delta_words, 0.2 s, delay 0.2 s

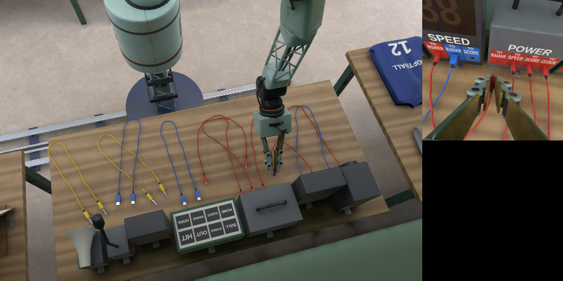R 277 1229 400, 14 77 -62, -98 -1 -22, 11. Base. Camera 1302, 2 92 38, 100 -2 0

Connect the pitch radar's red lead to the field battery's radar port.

R left 6 down 10 near 13 ccw 1 close 11 B500500500
